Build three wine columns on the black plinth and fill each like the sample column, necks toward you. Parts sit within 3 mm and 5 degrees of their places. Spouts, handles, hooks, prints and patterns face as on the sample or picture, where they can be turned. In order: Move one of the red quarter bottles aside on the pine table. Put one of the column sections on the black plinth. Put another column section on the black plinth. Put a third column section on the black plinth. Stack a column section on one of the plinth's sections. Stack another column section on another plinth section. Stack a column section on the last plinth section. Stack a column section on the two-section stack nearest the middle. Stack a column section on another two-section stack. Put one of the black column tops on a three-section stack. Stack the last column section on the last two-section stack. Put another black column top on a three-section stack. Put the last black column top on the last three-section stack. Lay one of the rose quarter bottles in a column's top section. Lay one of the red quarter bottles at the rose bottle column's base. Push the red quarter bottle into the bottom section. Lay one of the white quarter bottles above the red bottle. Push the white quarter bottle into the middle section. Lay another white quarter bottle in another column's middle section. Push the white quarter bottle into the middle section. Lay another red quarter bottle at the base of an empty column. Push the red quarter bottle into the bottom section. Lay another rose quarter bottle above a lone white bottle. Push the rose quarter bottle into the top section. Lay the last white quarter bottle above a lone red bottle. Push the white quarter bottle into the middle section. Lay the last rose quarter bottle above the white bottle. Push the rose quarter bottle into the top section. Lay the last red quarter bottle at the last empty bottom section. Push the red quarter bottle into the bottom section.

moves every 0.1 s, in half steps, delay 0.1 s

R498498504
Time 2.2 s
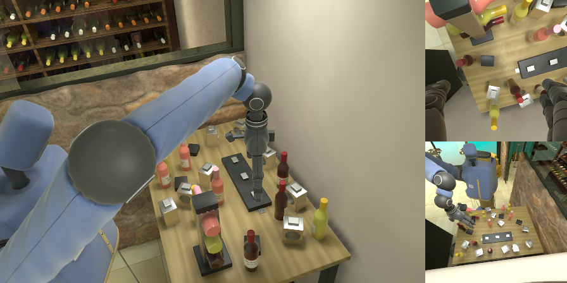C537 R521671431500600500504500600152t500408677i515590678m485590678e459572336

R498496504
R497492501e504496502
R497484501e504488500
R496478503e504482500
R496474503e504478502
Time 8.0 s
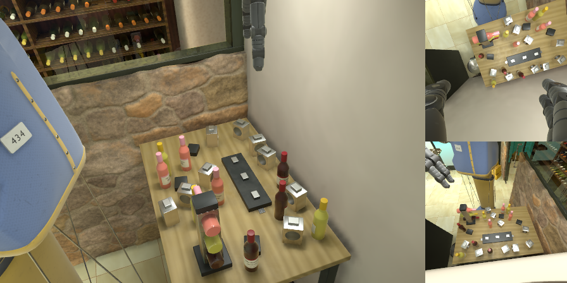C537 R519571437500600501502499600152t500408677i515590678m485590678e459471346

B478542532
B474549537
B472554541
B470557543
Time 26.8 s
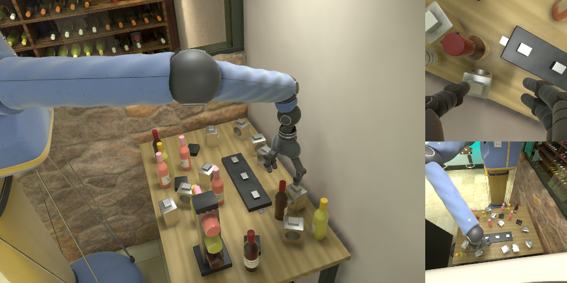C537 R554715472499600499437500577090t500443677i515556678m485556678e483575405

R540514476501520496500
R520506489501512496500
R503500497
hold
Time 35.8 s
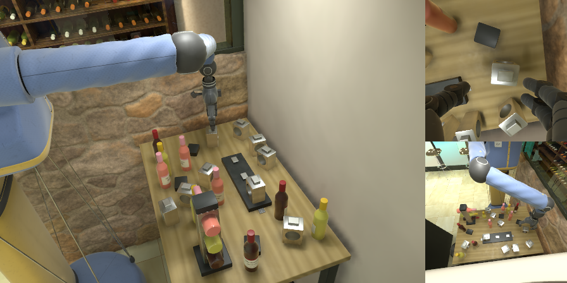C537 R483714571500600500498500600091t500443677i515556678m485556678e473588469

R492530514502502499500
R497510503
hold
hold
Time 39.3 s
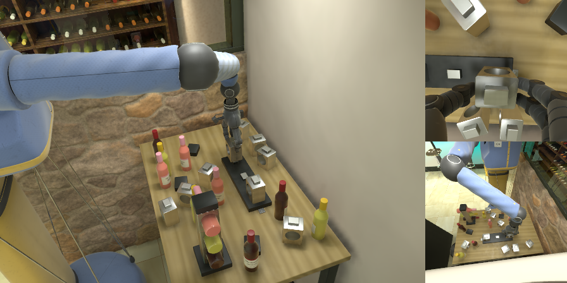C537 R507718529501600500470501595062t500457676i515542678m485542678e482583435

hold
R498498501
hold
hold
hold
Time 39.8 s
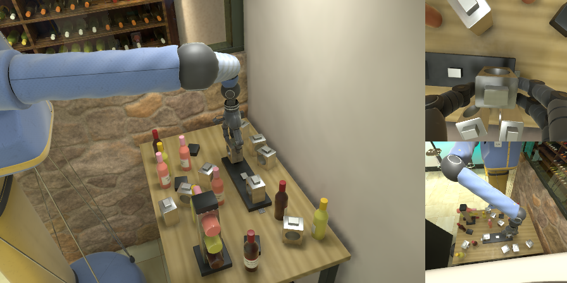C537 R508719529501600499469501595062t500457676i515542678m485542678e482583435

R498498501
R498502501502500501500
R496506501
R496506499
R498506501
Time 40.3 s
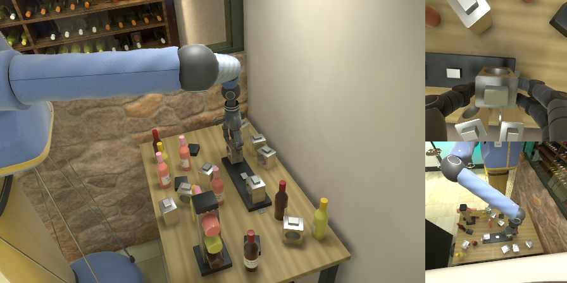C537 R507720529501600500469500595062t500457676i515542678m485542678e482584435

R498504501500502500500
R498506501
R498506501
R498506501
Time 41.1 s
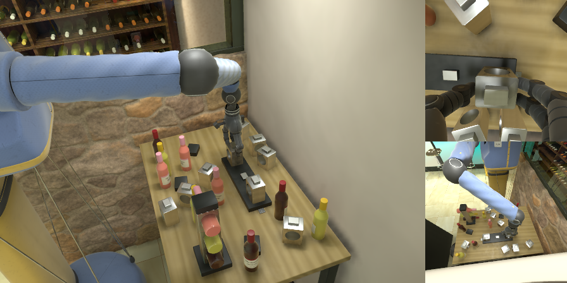C537 R508724529501600500469500595062t500457676i515542678m485542678e482587435

R498500501
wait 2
R498500501t500511499i500491499m500491499
R498502501t500499500i500499500m500499500
Rt500499500i500502500m500502500
Rt500498500i500503500m500503500
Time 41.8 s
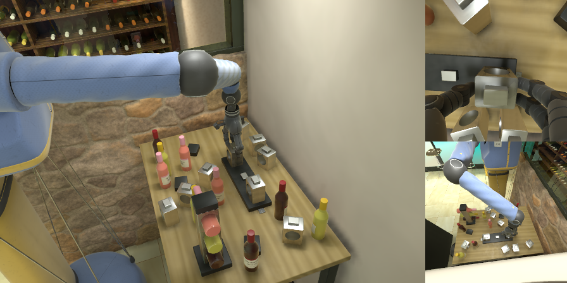C537 R508725529501600500469500595065t500455676i515543678m485543678e482588435

Rt500497500i500504500m500504500
Rt500493500i500507500m500507500
Rt500493500
Rt500496500
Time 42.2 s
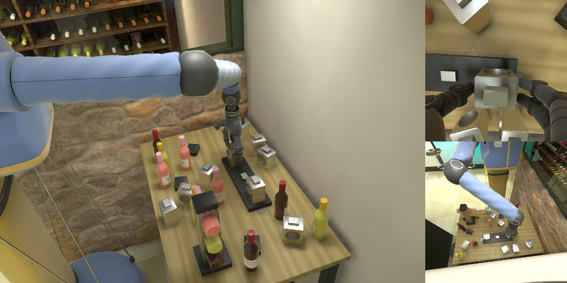C537 R508725529501600500469500595078t500449676i515549678m485549678e482588436

R496490499t500496500i500504500m500504500
R496472499500498500500t500495500i500506500m500506500e502484501
R499454502500496500500t500495500e501470496
R511446505500490500500e500468500
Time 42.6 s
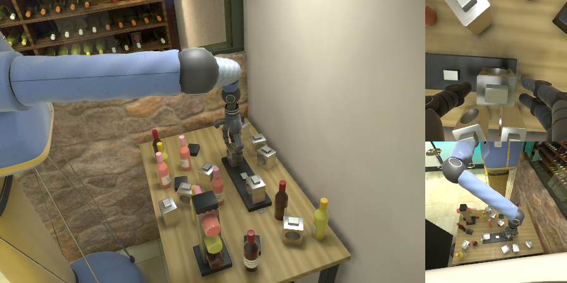C537 R508720529501600500468500595088t500444676i515555678m485555678e482584434

R528450506500484500500e499468510
R553462504500482500500
R577472501502480501500
R590488492502482501500
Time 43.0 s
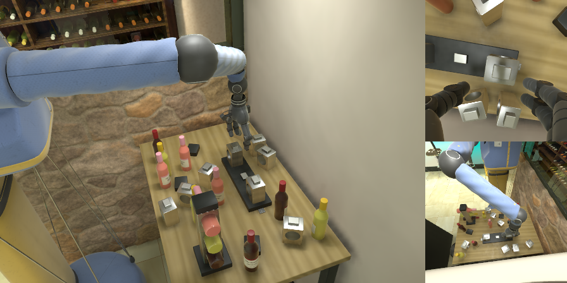C537 R519712529500600501455499589090t500443676i515556678m485556678e482578437

R594500484500484500500
R584514482498480499500
R569522484499478498500
R543524489499482498500
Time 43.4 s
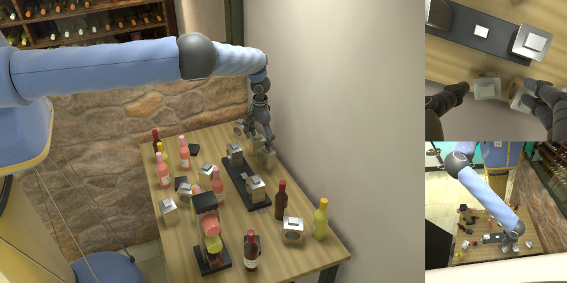C537 R538715525499600501442499582090t500443676i515556678m485556678e481581443

R518518495501486498500
R505508497501492498500
hold
hold
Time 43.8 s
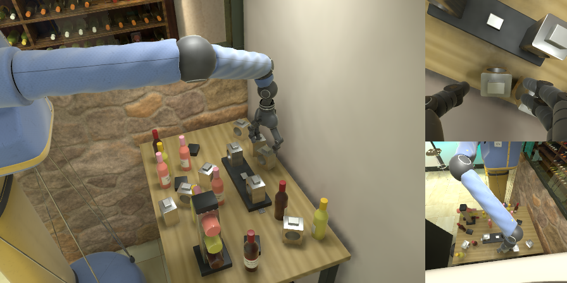C537 R541718525500600501437499578090t500443676i515556678m485556678e480582445

hold
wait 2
R496498501
R496500501
hold
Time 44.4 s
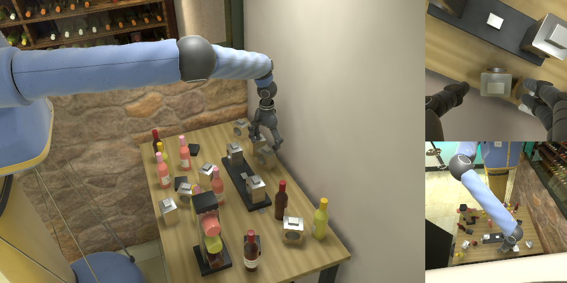C537 R541718525500600501437499578090t500443676i515556678m485556678e480583445

hold
R498498501t500501500i500499500m500499500
R498508501t500506500i500495500m500495500e497510520
R498522501499500498500
R498532501t500505500i500495500m500495500
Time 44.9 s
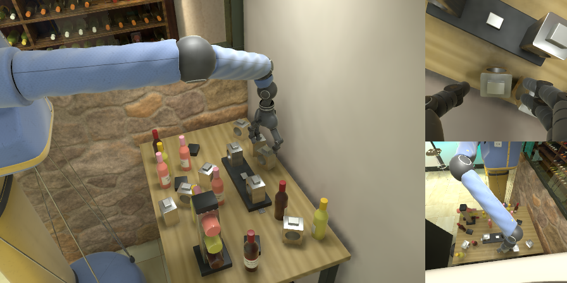C537 R541720525500600501437499578085t500446676i515553678m485553678e480583447

R497536503t500505500i500495500m500495500
R496534501t500505500i500495500m500495500
R496526501t500505500i500495500m500495500
R496516499t500505500i500495500m500495500
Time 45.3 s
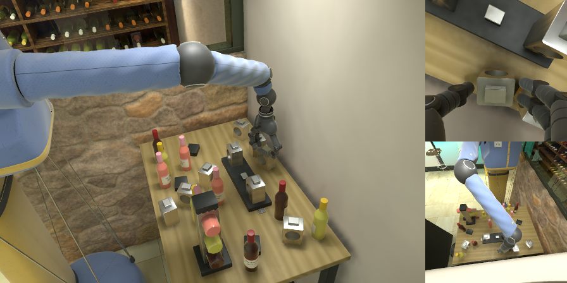C537 R541728525501600500437500578073t500452676i515547678m485547678e479589449

R496510499t500505500i500495500m500495500
Rt500505500i500495500m500495500
Rt500500501i500500501m500499500
Rt500507499i500495499m500495499
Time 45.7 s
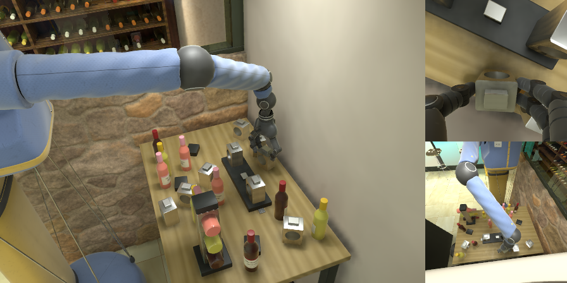C537 R541730525501600500437500578064t500457677i515543678m485543678e479590449

Rt500516497i500488498m500489498
Rt500522495i500483497m500484497
Ri500484497
Rt500522495i500483497m500482497
hold
R496486501
R494466498498502499500
R485446487498506499500
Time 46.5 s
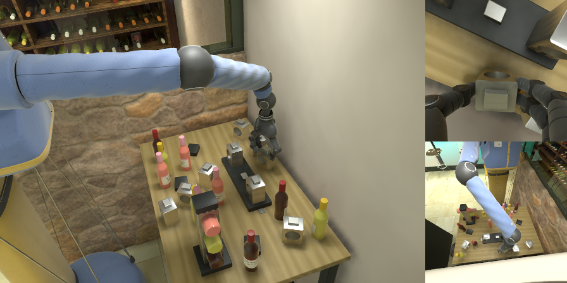C537 R541729525501600500437500578062t500458676i515542678m485542678e479588448

R470438473500510500500
R456440457500514500500e515456431
R441452442500516500500
R432468438499516502500
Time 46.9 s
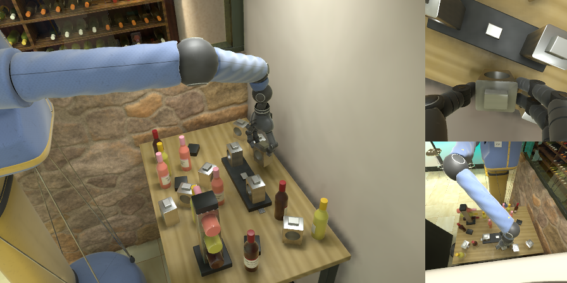C537 R534717517502600500444501583062t500458676i515542678m485542678e483578431

R426488436499518502500
R430502445499522502500e503504430
R438512456499526502500
R456514473499524502500
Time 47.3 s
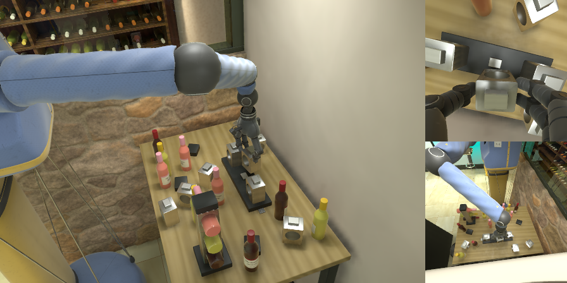C537 R520715504502600500458501591062t500458676i515542678m485542678e483577413

R475514487499518502500
R488508497499510502500
hold
hold
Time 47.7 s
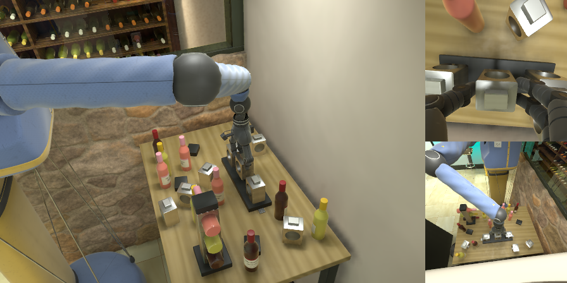C537 R515718501501600500468501595062t500458676i515542678m485542678e483579411

hold
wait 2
R498502499500502500500
R496506499501502498500
R496508501
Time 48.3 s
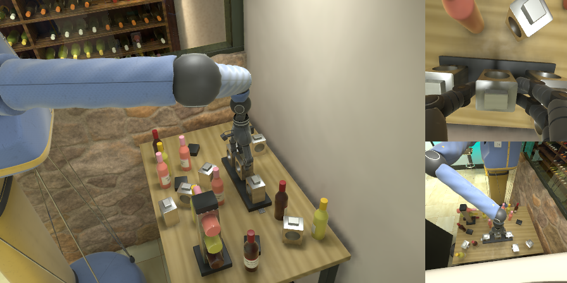C537 R515719501501600500469501595062t500458676i515542678m485542678e483580410

R498506501
R498506501
R498504499
R498504499
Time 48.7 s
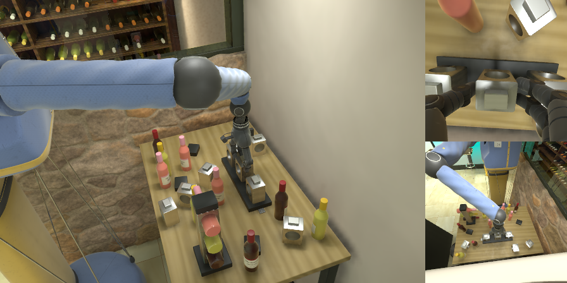C537 R515721501501600500469501595062t500458676i515542678m485542678e483582411

R498506499
R498506501
R498506501
R498506501
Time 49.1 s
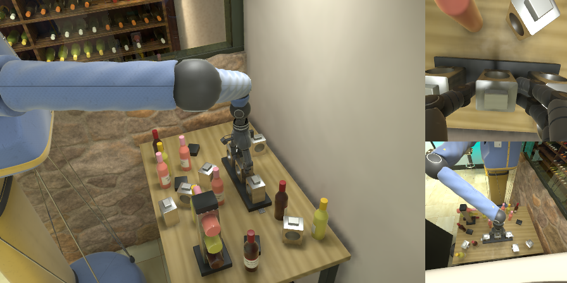C537 R515723501501600500469500595062t500458676i515542678m485542678e483583411

R496504501
R496502499
hold
hold
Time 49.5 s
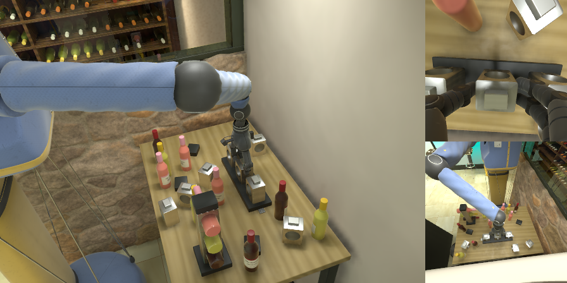C537 R515724501501600500469500595062t500458676i515542678m485542678e483584411

R498502501t500516496i500487498m500487498
Rt500506499i500495499m500496499
Rt500499500i500501500m500501500
Rt500498500i500502500m500502500
Rt500497500i500503500m500503500
Rt500496500i500504500m500504500
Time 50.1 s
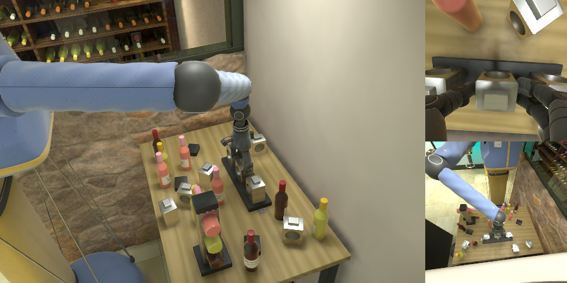C537 R515725501501600500469500595067t500455676i515545678m485545678e483584411

Rt500497500i500502500m500502500
R498480501t500495500i500504500m500504500
R498458501e501474498
R500444508500502500500
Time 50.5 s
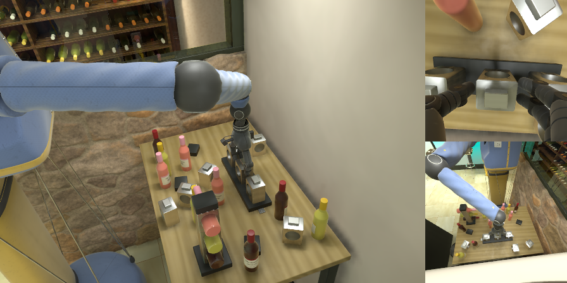C537 R515721501501600500469501595076t500450676i515549678m485549678e483581411

R505440520
R513442541
R526444563
R532452579498502499500
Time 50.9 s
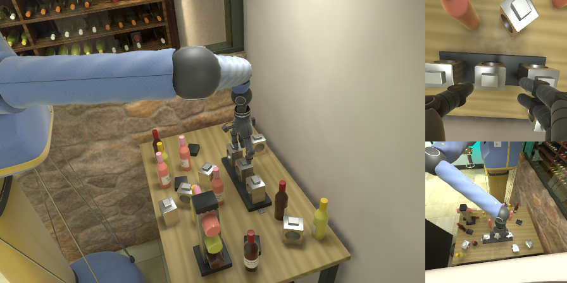C537 R519709509501600500470500595078t500449676i515549678m485550677e483575417

R534462586e497490595
R532476588500502500500
R531486590
R533500590501502498500
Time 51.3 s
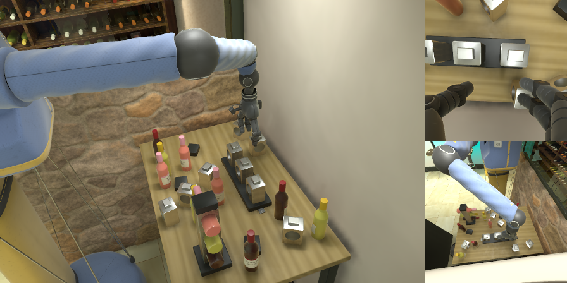C537 R526704528500600500471500596078t500449676i515549678m485550677e482574437

R533514590501502498500
R529530583
R524540571501502498500
R516544548
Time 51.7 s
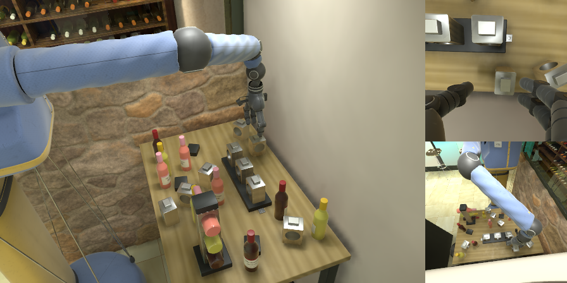C537 R533710546500600500473500596078t500449676i515549678m485550677e476583461

R508542525e476540556
R502528507
R499508502
hold
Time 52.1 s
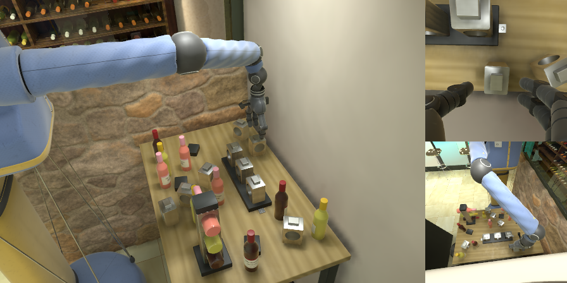C537 R535716550500600500473500596078t500449676i515549678m485550677e473588468

hold
R496512501t500502500i500498500m500498500
R494526500500498500500t500505500i500495500m500495500
R494536500
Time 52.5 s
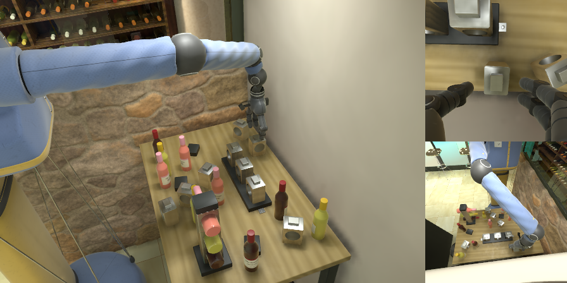C537 R535719550500600500472500596074t500451676i515548678m485548677e473590468

R496538501t500505500i500495500m500495500
R498534501t500505500i500495500m500495500
R496528501t500505500i500495500m500495500
R496516499t500505500i500495500m500496500
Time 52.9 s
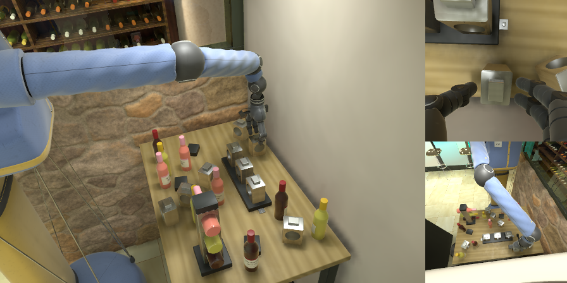C537 R535727550500600500472500596062t500457676i515542678m485542678e471596471

R496508499t500505500i500495500m500496500
Rt500505500i500495500m500496500
R496500501t500505500i500495500m500496500
Rt500499500i500501500m500496500
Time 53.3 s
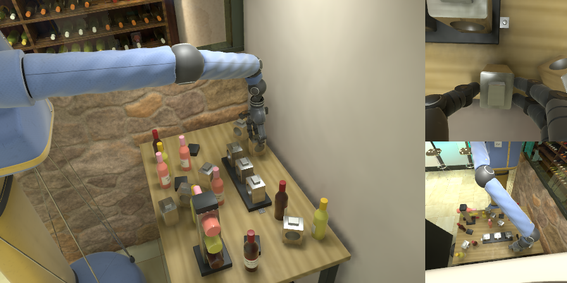C537 R535729550500600500472500596053t500462677i515537678m485538678e471597471

Rt500504499i500498500m500498500
Rt500512497i500492498m500493499
Rt500520495i500485497m500487497
Rt500521495i500484497m500485497
Rt500521494i500483496m500484496
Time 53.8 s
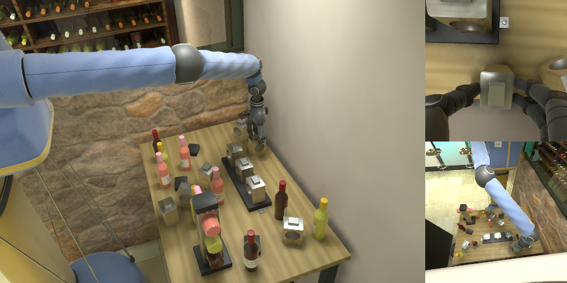C537 R535729550500600500472500596050t500464676i515537678m485537677e471597471

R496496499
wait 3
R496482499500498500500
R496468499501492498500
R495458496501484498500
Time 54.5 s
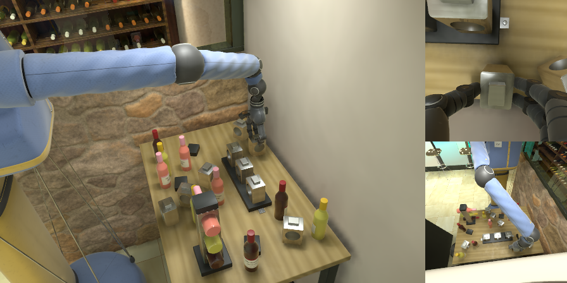C537 R535727550501600500471500596050t500464676i515537678m485537677e472594469

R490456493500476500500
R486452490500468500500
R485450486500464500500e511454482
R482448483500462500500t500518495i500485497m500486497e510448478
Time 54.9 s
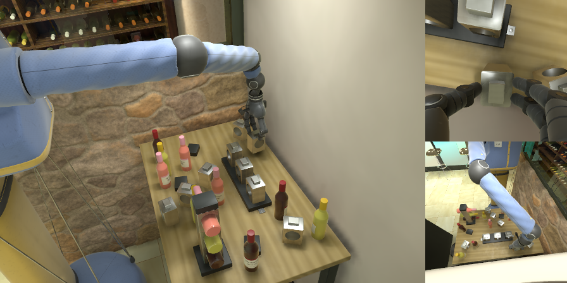C537 R533718548502600501452500588028t500477673i515527675m485527675e476584462

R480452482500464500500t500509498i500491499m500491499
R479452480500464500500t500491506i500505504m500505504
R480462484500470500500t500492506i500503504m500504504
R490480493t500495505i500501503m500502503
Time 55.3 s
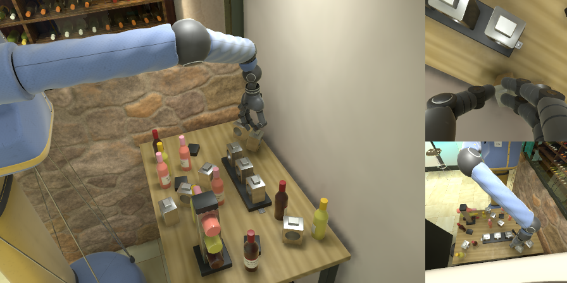C537 R529707543502600502430500571017t500482674i515521676m485522676e478572454

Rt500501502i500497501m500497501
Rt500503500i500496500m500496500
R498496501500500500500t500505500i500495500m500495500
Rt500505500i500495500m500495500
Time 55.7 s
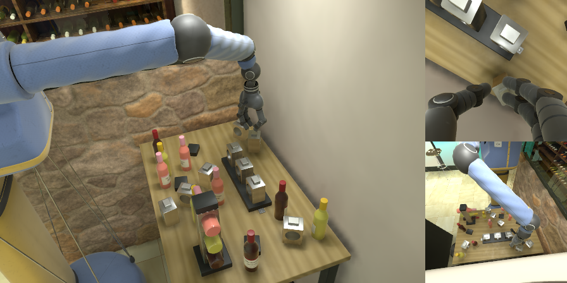C537 R529707543502600502427500569016t500481676i515519678m485520678e478572454

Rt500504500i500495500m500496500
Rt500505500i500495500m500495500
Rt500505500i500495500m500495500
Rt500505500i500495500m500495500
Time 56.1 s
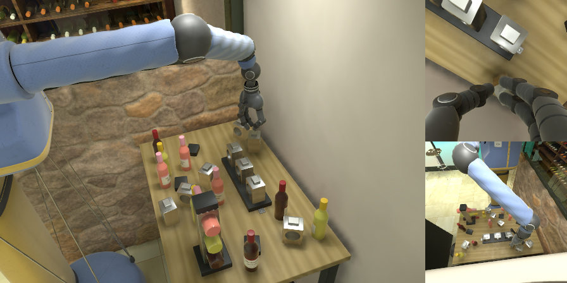C537 R529706543502600502427500569004t500487676i515513678m485515678e478572454

Rt500496500i500503500m500501500
R496496501501506498500t500486500i500513500m500511500
R496492501499512498500t500480500i500519500m500519500
R499492504499520496500t500475500i500524500m500525500
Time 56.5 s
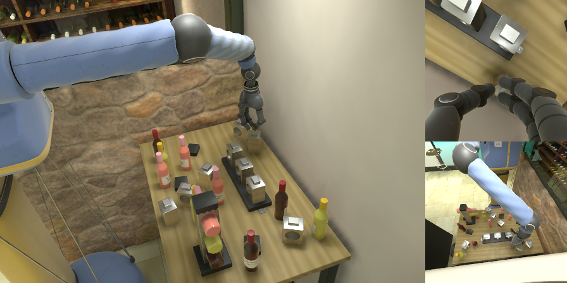C537 R529706543503600502430501571015t500481677i515518678m485518678e478572454

R499496510500528494500t500474500i500527500m500527500
R499504512500532492500t500473500i500527500m500527500
R500508516502534492500i500519500
R500510521502534492500
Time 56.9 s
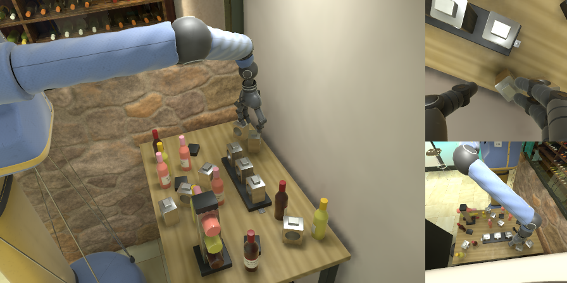C537 R529706545508600501446503584079t500448677i515549678m485550678e478575454

R502514521500534492500
R499514525502534492500
R499514525502534492500i500501500
R500516523503534490500e488528534
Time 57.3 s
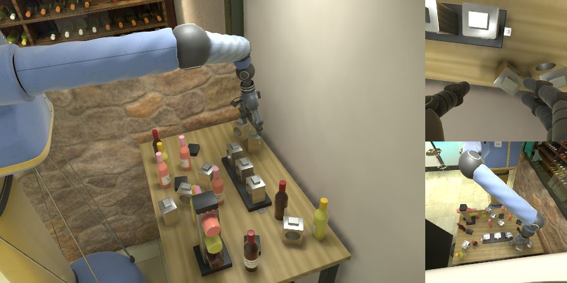C537 R530710550513599500471504596091t500443677i515555678m485556678e477581459

R499516525503534490500
R499516525503532490500
R498518522503532490500
R499516518503532490500
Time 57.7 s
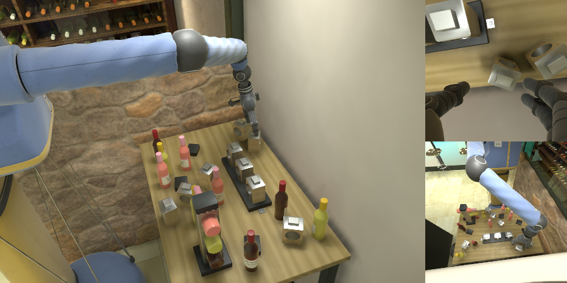C537 R531714555519598498496503600091t500443677i515556678m485556678e474587465

R500514516503530490500
R499512512504524493500
R498510508504518495500
R497506503501510496500
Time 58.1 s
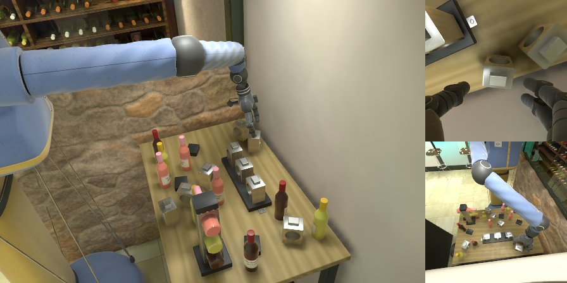C537 R531718558523597496517500598091t500443677i515556678m485556678e472591469

hold
hold
hold
R496510499500498500500t500505500i500495500m500495500
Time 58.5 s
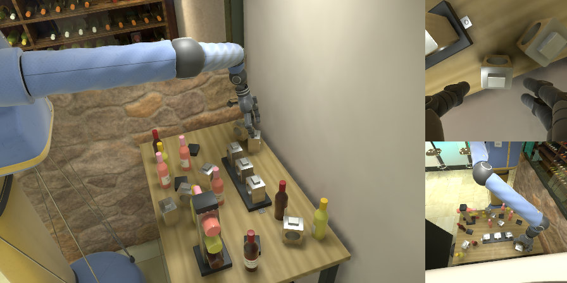C537 R531718558524597495520500598091t500443677i515556678m485556678e472592469

R496524499500496500500
R496534499501496498500t500505500m500495500
R498536499t500504500i500495500m500495500
R498534499t500505500i500495500m500495500e489526518
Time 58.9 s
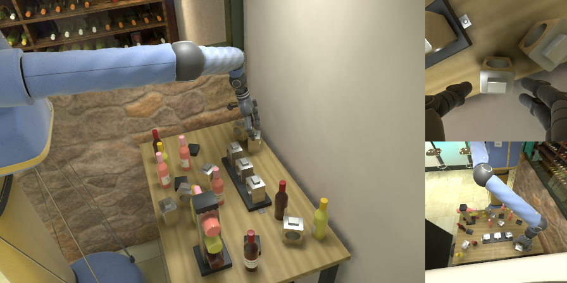C537 R531725558525597496518500598081t500448677i515551678m485551678e471596470

R498528501t500505500i500495500m500495500
R496516501t500505500i500495500m500495500
R496508499t500505500i500495500m500495500
R498502499t500505500i500495500m500495500
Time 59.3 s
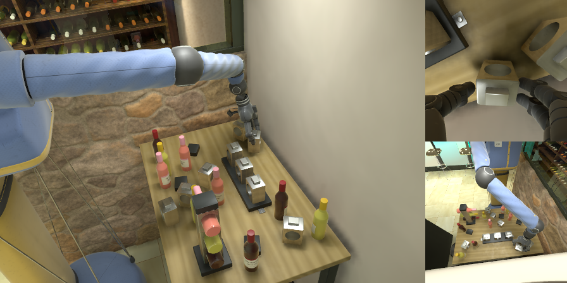C537 R531730558525597496518499598069t500454677i515545678m485545678e470599471

Rt500505500i500495500m500495500
Rt500504499i500497499m500497499
Rt500512498i500491499m500492499
Rt500520495i500486497m500486497
Rt500521495i500484497m500484497
R498492501500498500500t500522495i500482497m500483497
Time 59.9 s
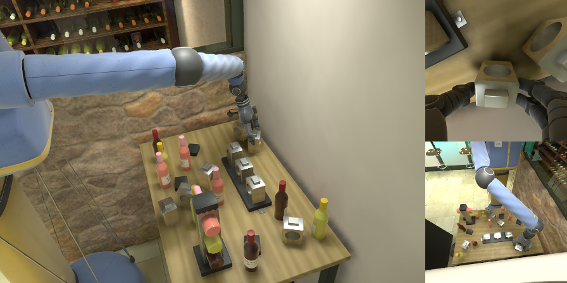C537 R531731558525597496518499598062t500458676i515542678m485542678e470599471

R496472499500496500500
R493448494500494500500m500483497
R486424482500490500500
R477412471500486500500e527434441
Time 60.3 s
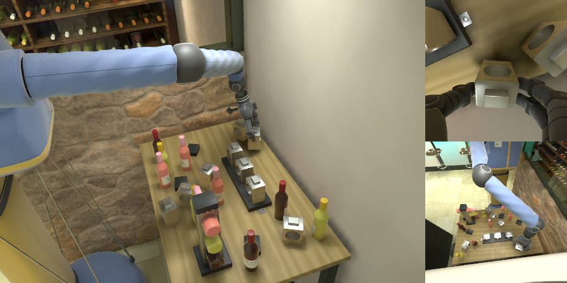C537 R530722556525597498513499599062t500458676i515542678m485542678e474592464

R471406461502484501500e530432429
R465412455502482501500e526436420
R459420447500482500500e522440419
R454428442500482500500e517444416
